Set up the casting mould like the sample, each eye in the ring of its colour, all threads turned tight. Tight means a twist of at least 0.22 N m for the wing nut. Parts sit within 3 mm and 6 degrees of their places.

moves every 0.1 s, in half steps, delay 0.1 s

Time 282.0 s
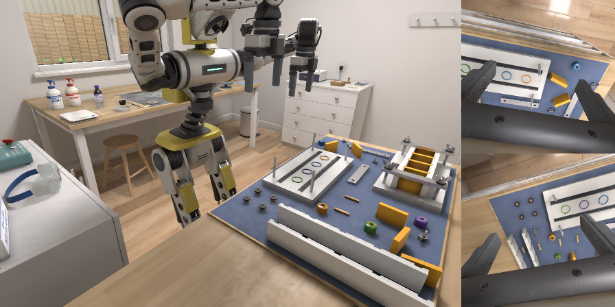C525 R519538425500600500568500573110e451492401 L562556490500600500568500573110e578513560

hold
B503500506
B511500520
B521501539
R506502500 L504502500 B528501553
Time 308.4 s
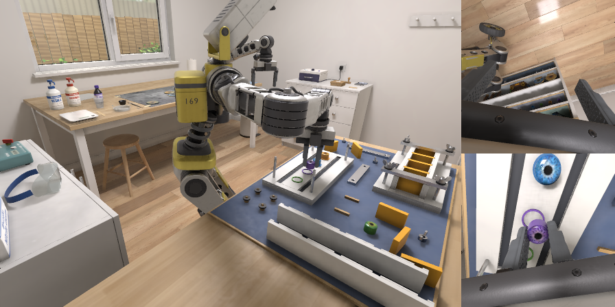C525 R562604437500600500597499477027e525542376 L542570599500600500596500527110e481539630

hold
hold
R500500500
hold
R500504500
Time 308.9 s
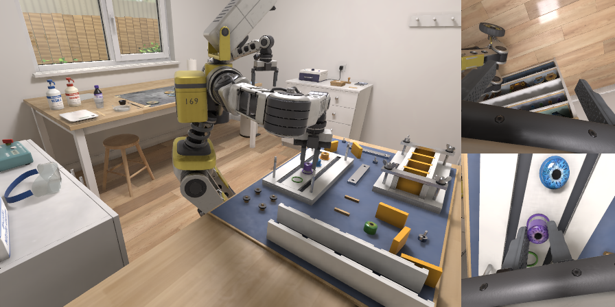C525 R561606438500600500597500477027e525542377 L542570599500600500596500527110e481539630

R500508500
R500510500
R500512500
hold
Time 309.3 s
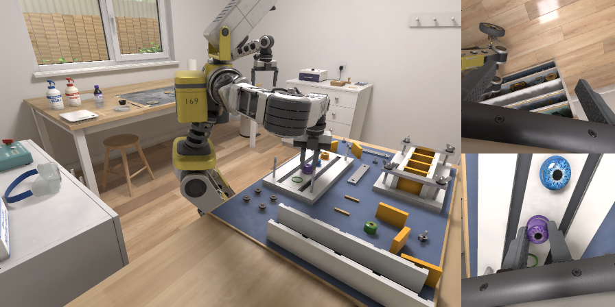C525 R561607439500600500597500477027e526542377 L542570599500600500596500527110e481539630

hold
hold
R500500500500500500511
hold
hold
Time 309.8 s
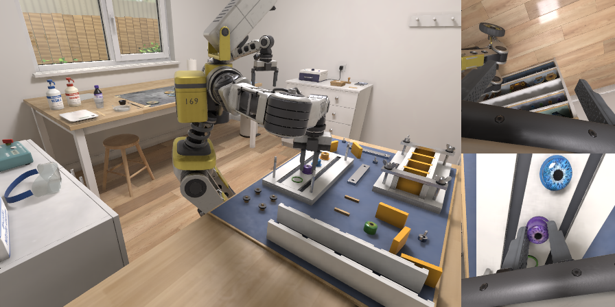C525 R561608439500600500597500477037e526542377 L542570599500600500596500527110e481539630

hold
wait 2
R502482498
R502466494
R506462478
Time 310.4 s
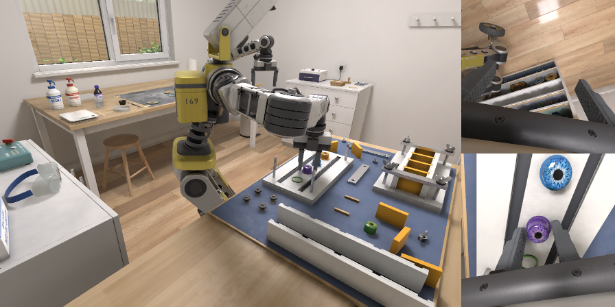C525 R562606438500600500597500477038e525542376 L542570599500600500596500527110e481539630

R513470456500500500503
R523486430
R528500411
R530506403
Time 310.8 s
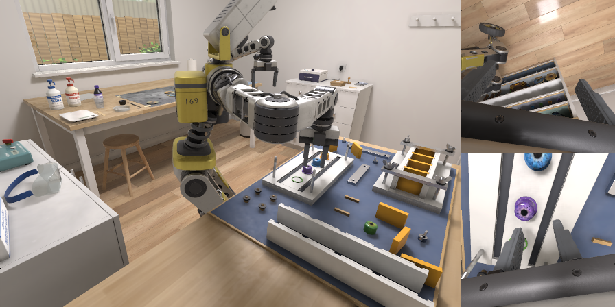C525 R565601427500600500597500477041e515547373 L542570599500600500596500527110e481539630

R530508403
R532510401
R532510401
R532508401e488514502
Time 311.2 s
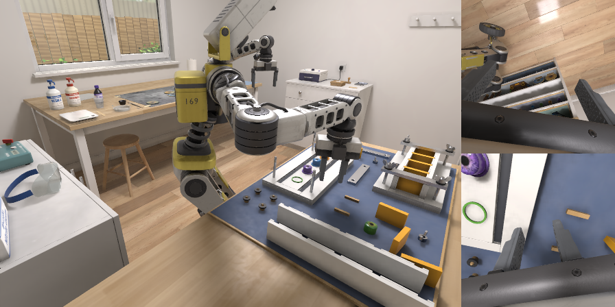C525 R572603406500600500597500477041e508550372 L542570599500600500596500527110e481539630

R532508403
R532508403
R530508405
R528508415
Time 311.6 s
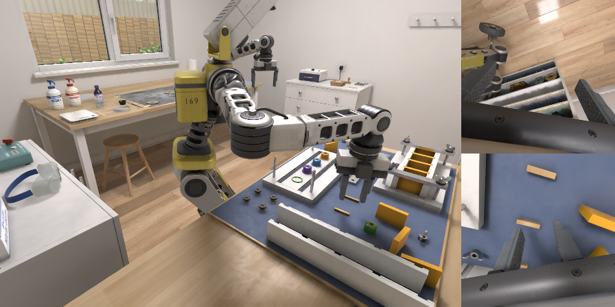C525 R579604385500600500597500477041e508551372 L542570599500600500596500527110e481539630

R523508432
R515516458
R506522482
R502518494
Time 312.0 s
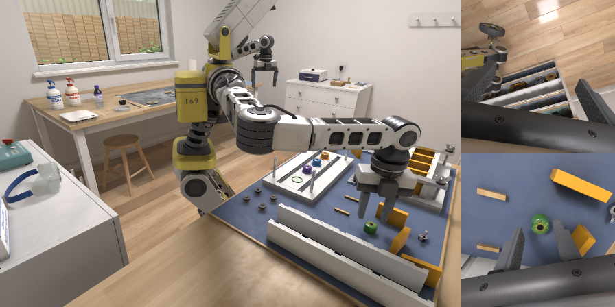C525 R583606374500600500597500477041e511549373 L542570599500600500596500527110e481539630

hold
hold
hold
R500508502
R500516502
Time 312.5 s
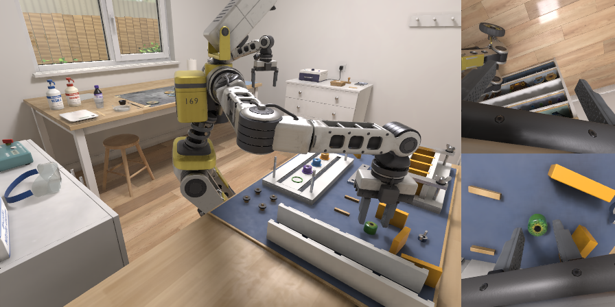C525 R583609373500600500597500477041e511549373 L542570599500600500596500527110e481539630

R498522502
R500520500
R500514500
hold
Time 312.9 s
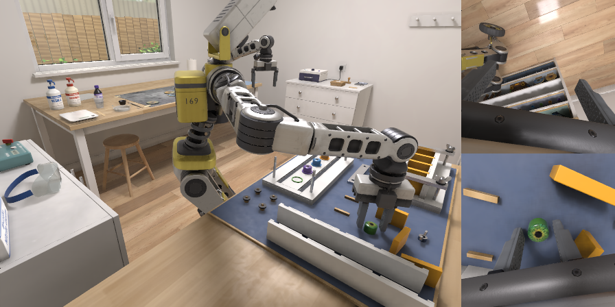C525 R583613373500600500597500477041e512549373 L542570599500600500596500527110e481539630

hold
R500498500500500500460
hold
R500500500
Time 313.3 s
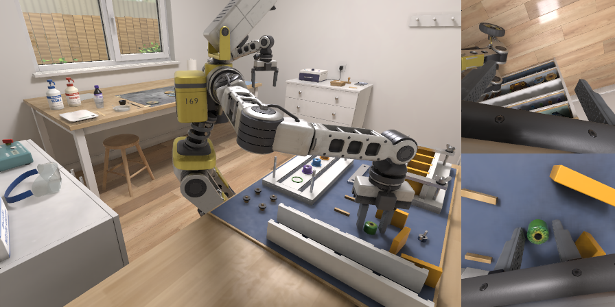C525 R583613373500600500597500477027e512549373 L542570599500600500596500527110e481539630

hold
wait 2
R498482504
R498466512
R495462534500496498500
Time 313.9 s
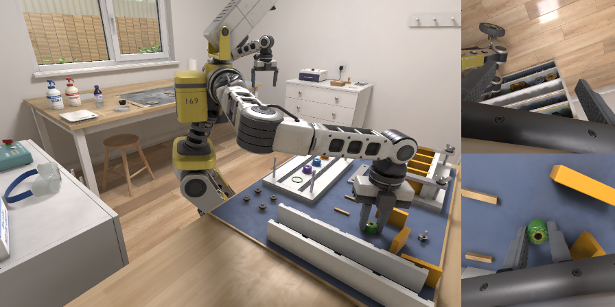C525 R583612373500600500597500477026e511549373 L542570599500600500596500527110e481539630

R489468560500492500500
R484476584500490500500
R482484596500490500500
R482488602502488500500
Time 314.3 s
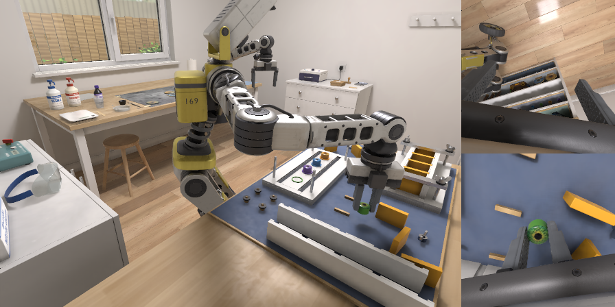C525 R580605387501600499598499483026e509549372 L542570599500600500596500527110e481539630

R482488604502488502500
R482488604500488502500
R482488602500490500500
R482488602502490500500
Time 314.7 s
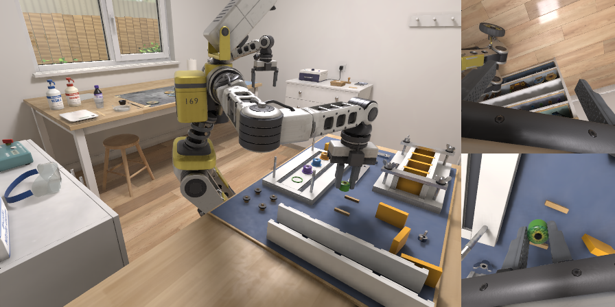C525 R576602406500600499600500490026e513548373 L542570599500600500596500527110e481539630

R482488604502488500500
R482488604502488500500e558466519 Le500500498
R482488602502488500500e565460527
R484488598500490500500e569458531
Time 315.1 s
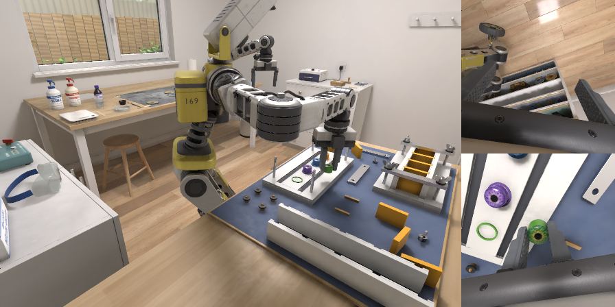C525 R572600428500600500600500499026e523543376 L542570599500600500596500527110e481539630

R484494594500490500500e571460539
R487496574502492500500
R491496550502494500500
R495498526
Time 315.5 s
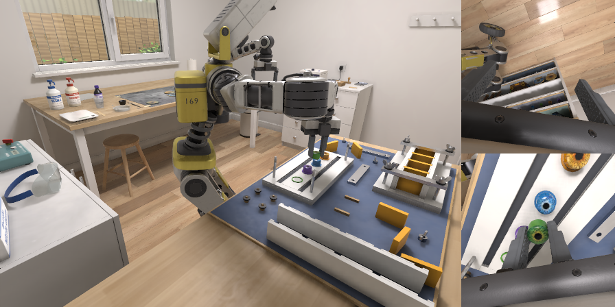C525 R568598448500600500600500506026e538534384 L542570599500600500596500527110e481539630

hold
hold
hold
hold
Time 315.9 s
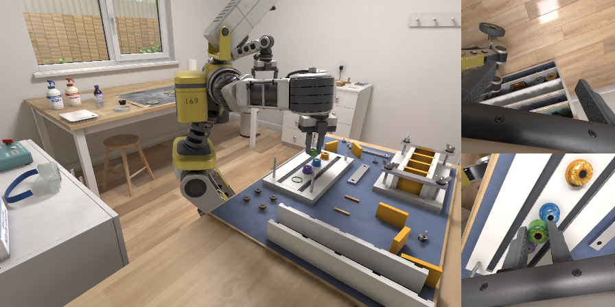C525 R568598451500600500600500507026e539533385 L542570599500600500596500527110e481539630

B500500499
B500500490
B500500474
L502500498 B500500456
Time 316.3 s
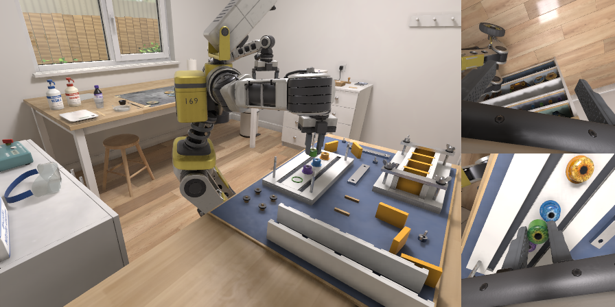C525 R567598449500600500600500505026e538533384 L543570598500600500597500525110e482539629

R498500498 B500500443
B500500436
B500500436
L500500500 B500500442
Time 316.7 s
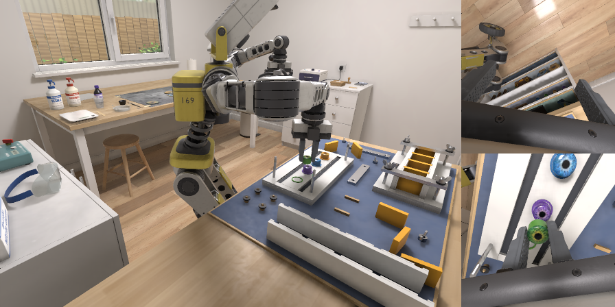C525 R557598434501600500599499488026e519534376 L560570585500600500600500508110e502539627

B500500454
B500500470
hold
R502498502 L498500502
